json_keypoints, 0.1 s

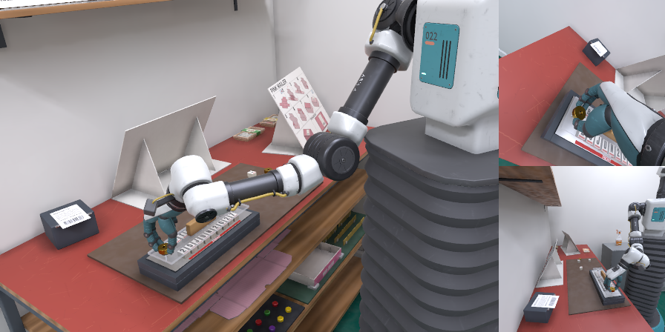R 593 -236 87, 0 1 -100, 59 -81 -1, 22, tips 16 29 124, 24 66 125, 7 67 125, -10 41 57, -22 42 51. Base. Camera 641 618 637, -28 -87 -40, -94 33 -7
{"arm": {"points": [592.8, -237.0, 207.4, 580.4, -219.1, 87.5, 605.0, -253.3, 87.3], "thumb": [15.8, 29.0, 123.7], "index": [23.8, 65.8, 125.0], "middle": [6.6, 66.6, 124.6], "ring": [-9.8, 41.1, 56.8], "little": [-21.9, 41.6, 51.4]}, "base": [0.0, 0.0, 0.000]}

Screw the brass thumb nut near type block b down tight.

{"arm": {"points": [593.6, -236.2, 207.9, 589.1, -222.6, 88.0, 597.2, -249.7, 87.9], "thumb": [15.9, 30.0, 123.2], "index": [23.8, 65.2, 125.0], "middle": [6.5, 66.0, 124.6], "ring": [-9.8, 41.2, 56.9], "little": [-21.6, 41.7, 51.2]}, "base": [-0.1, 0.1, 0.000]}
